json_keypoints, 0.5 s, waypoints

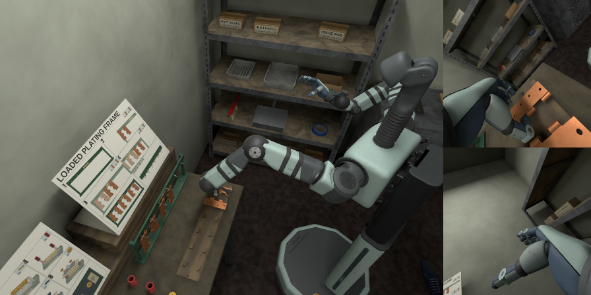R 479 -176 335, 38 91 17, 83 -41 37, 81, tips 13 -10 103, 18 89 104, 3 90 105, -11 90 102. L 492 364 34, -1 0 -100, -51 86 1, 32, tips 13 -8 91, 13 -70 92, 5 -36 62, -8 -34 55. Base. Camera -70 869 1103, 50 -47 -73, -68 -73 -1
{"right": {"points": [434.0, -285.6, 314.2, 437.4, -155.5, 316.4, 521.0, -197.2, 353.6], "thumb": [12.5, -10.3, 103.3], "index": [17.8, 89.0, 104.3], "middle": [3.3, 89.6, 105.3], "ring": [-10.6, 89.9, 102.2]}, "left": {"points": [493.1, 363.7, 154.0, 478.5, 386.4, 34.2, 505.1, 341.4, 33.8], "thumb": [12.9, -8.5, 91.3], "index": [13.0, -70.4, 92.0], "middle": [5.2, -36.3, 62.3], "ring": [-8.4, -33.8, 55.4]}, "base": [0.0, 0.0, 0.000]}

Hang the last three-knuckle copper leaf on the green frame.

{"right": {"points": [434.2, -285.7, 314.1, 437.5, -155.6, 316.3, 521.1, -197.3, 353.5]}, "left": {"points": [491.5, 358.1, 129.0, 478.0, 381.1, 9.0, 503.4, 334.8, 9.0], "thumb": [13.2, -7.8, 92.0], "index": [13.2, -70.6, 92.0], "middle": [5.2, -36.3, 61.8], "ring": [-8.4, -33.9, 55.1]}, "base": [0.0, 0.2, 0.000]}
